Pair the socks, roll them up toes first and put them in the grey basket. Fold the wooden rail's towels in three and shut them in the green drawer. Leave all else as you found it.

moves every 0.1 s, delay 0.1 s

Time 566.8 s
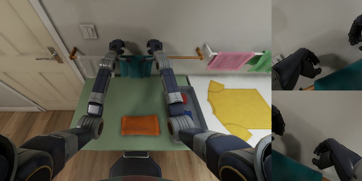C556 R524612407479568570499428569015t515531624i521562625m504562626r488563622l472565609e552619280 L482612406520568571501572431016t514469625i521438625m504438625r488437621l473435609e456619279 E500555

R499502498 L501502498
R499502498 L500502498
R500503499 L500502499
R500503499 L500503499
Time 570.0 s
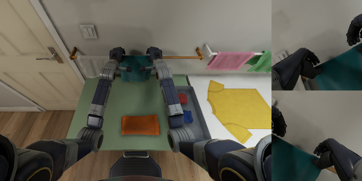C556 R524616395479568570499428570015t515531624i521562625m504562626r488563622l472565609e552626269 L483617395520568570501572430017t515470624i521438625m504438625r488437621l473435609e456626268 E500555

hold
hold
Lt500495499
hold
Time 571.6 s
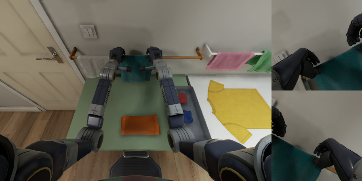C556 R524616395479568570499428570015t515532624i521562625m504562626r488563622l472565609e552626269 L483617395520568570501572430016t515469625i521438625m504438625r488437621l473435609e456626268 E500555

Rt500501499 Lt500494498
hold
hold
hold
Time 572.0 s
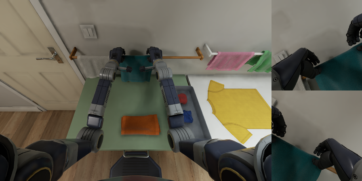C556 R524616395479568570499428570015t515532624i521562625m504562626r488563622l472565609e552626269 L483617395520568570501572430016t515469624i521438625m504438625r488437621l473435609e456626268 E500555

hold
Rt499502500 Lt499494499
hold
hold
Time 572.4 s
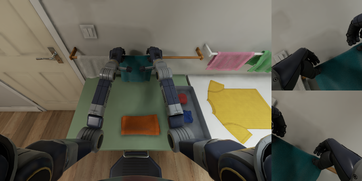C556 R524616395479568570499428569015t515532624i521562625m504562626r488563622l472565609e552626269 L483617395520568570501572430016t515468624i521438625m504438625r488437621l473435609e456626268 E500555

Rt499502500
hold
hold
hold
Rt500501500 Lt500495498
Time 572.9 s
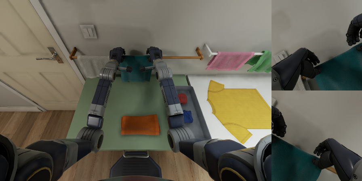C556 R524616395479568570499428569015t515532624i521562625m504562626r488563622l472565609e552626270 L483617395520568570501572430015t515468624i521438625m504438625r488437621l473435609e456626268 E500555

hold
hold
Lt500495499
hold
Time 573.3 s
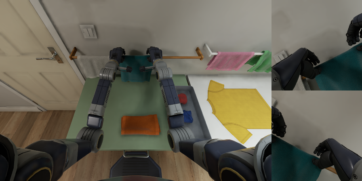C556 R524616395479568570499428569015t515532624i521562625m504562626r488563622l472565609e552626269 L483617395520568570501572430015t515468624i521438625m504438625r488437621l473435609e456626268 E500555

hold
Rt499501500 L500500500500500500500
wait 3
R501501501498500500500t499500500i500502500m500501500r500501500l500501500 L500499501499500500500t500498500i500499500m500499500r500498500l500498500
R501501502497500500500t499497500i500504500m500504500r500503500l500504500 L499498502497500500500t500501500i500496500m500496500r500496500l500496500
R501501502495500500500t499495500i500504500r500504500 L499498503496500501500t500502500m500496500r500496500l500496500
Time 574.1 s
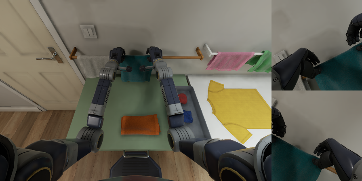C556 R524616396479569569499430571018t515531625i521563625m504564625r488564622l473566609e552625270 L483617395521570569501570429017t515469624i521436625m504436625r488436621l473434609e456625269 E500555

R502502502493500500500i500503500 L499500503494500501500t500502499
R502502503493500500500t500492500i500505500m500505500r500505500l500505500 L499501503493500500500t499505499i500495500m500495500r500495500l500496500
R501503502492500500500i500503500m500503500r500503500l500503500 L499501502492500500500i500497500m500497500r500497500
R501503501491499500500t499491500i500505500m500505500r500504500l500505500 L499501501491500500500t499507500i500495500m500495500r500495500l500495500
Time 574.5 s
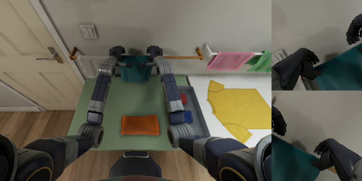C556 R524617396479577560499438578030t515523624i521569625m504569626r488570622l473571609e551623274 L482617396520577561501562422028t515474624i521431625m504431625r488431621l473429609e456623273 E500555

R500501501491499500500r500503500 L499500501491500500500t499507500
R500502500491500500500t500499500l500503500 L499502500490500500500t500504501
R500503499490500500500i500502500m500502500r500502500 L500503500490500500500i500498500m500498500r500498500l500498500
R500504500490500500500i500501500m500501500 L500504500491500500500m500499500r500499500
